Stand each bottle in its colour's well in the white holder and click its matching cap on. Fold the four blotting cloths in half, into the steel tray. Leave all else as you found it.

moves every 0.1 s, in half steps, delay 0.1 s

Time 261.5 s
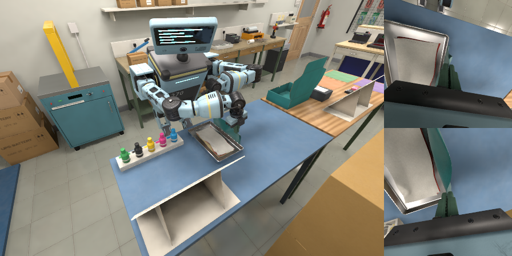C539 R566660434518598511583479552002e479617427 L540660474518598512582479552002e597604507

R468518479503500494500 L468518479503500494500e459476463
R466520480505498493500 L468518479503500494500e456486462
R469522481505498493500 L469522481505500493500
R471524480505500493500 L471522480507500492500
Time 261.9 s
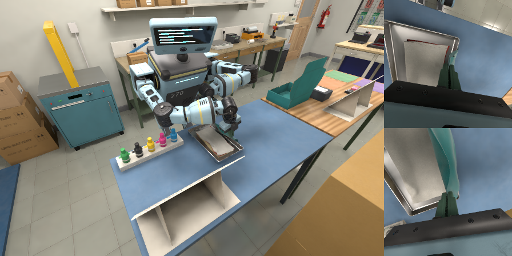C539 R558664430523596515581473552002e469622421 L533664469523596514581473552002e588601498

R470526482507500492500 L471526480506500490500
R469526481506500490500 L471526480504500491500
R469526481506500490500 L470526482504500491500
R469526481507500492500 L470526482505500493500e448498472
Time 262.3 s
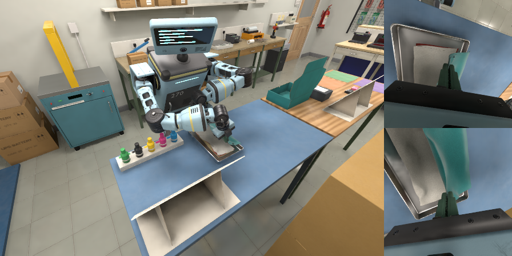C539 R552669425529594519579466551002e459628417 L526669465529594518579466550002e578604491

R471524480507500492500 L469524481505500493500e444488474
R471522480504500491500 L470522478504500491500e443496475
R469526481505500493500 L469524481505500493500
R470526482505500493500 L471526481505500493500
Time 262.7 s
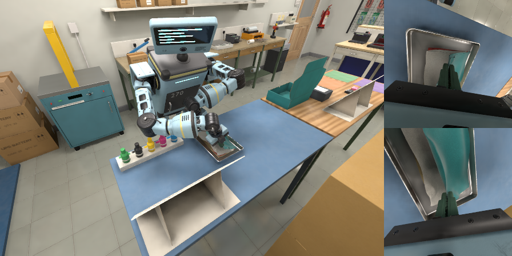C539 R545674421535591522577458549002e449633415 L520674461535591522577458549002e566604485

R473528485503500494500 L474528482503500494500
R480524488503500496500 L482524487
R488516491 L487518493501500497500
R495510496502500499500 L494510497
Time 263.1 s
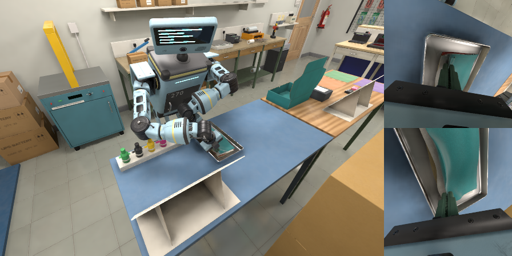C539 R539680417539589525575454548002e441637415 L514680457539589525575454548002e556608481

hold
hold
hold
hold
hold
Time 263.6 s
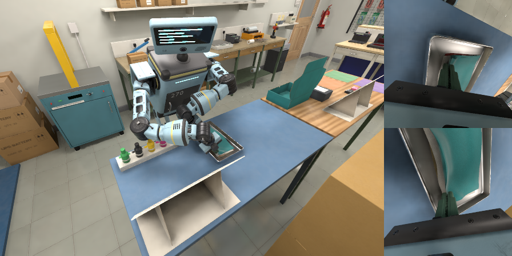C539 R539681417539588526574453547002e440638415 L513681457540588525574453548002e555609481

R501500502
hold
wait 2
R502500499500500500516 L500500500500500500516
hold
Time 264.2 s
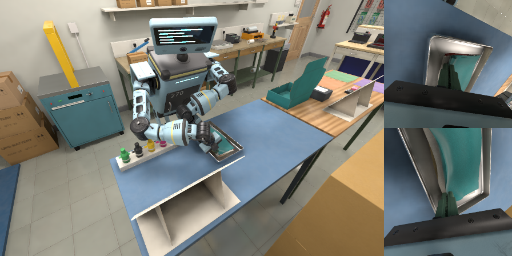C539 R539681417539588526574453547002e440638415 L513681457540588525574453548002e555609481

R500498500
hold
hold
hold
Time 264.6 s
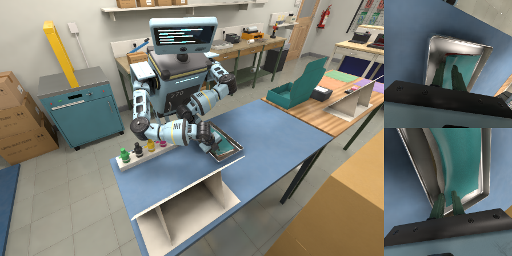C539 R539681417539588526574453547018e440638415 L513681457540588525574453548018e555609481

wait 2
R493486495e490488494 L493486495
R485472490e485480490 L485470490e488496500
R485460490497500504500 L484458491497500504500e497490499
R491456496493500508500 L490456494496500509500
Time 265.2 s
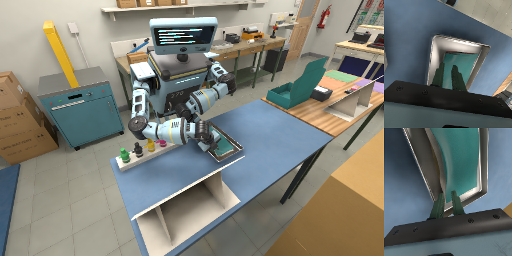C539 R537677416539588525575453547018e439636414 L511677455539588525575453548018e554608481

R501456502491500512500 L503458501492500514500
R510460506491500516500 L510462506489500517500
R514466508490500519500 L514464508489500517500
R515468510487500518500 L515468510489500517500
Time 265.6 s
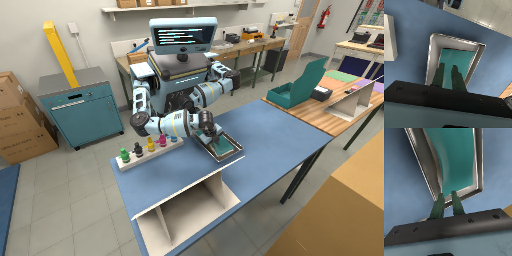C539 R537668416530593519579464550018e443629413 L512668456529594519579465550018e560604483

R515470510487500518500 L515470510489500517500
R516472509488500520500 L515472510489500517500
R516474509488500520500 L517474511489500517500
R517476511489500517500 L517476511490500519500
